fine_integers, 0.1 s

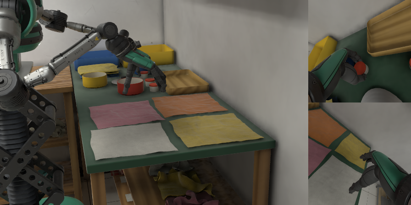R 441 -362 170, 0 0 -100, 100 0 0, 96, tips 15 -12 123, 21 106 124, 4 106 125, -13 107 122, -28 104 102. L 581 409 28, 1 -1 -100, -90 -44 0, 38, tips 15 -20 124, 24 -72 125, 7 -74 125, -10 -40 58, -21 -40 53. Base. Camera 227 -1599 533, 19 93 -31, 98 -21 -4
44142,-36240,16970,-22213,-22211,3,9600,1493,-1204,12306,2112,10564,12424,394,10632,12533,-1255,10668,12163,-2816,10435,10223,58123,40866,2801,26607,-16593,162,3793,1527,-1967,12422,2394,-7166,12513,675,-7355,12532,-956,-4020,5808,-2129,-3991,5306,0,0,0

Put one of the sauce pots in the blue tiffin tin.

44129,-36250,16971,-22213,-22212,2,9600,1492,-1200,12307,2112,10562,12425,393,10631,12533,-1256,10666,12164,-2816,10434,10224,58136,40867,3465,26607,-16592,162,2337,1609,-2986,12290,2261,-6673,12435,656,-6758,12393,-961,-4102,5723,-2108,-4048,5219,5,2,1
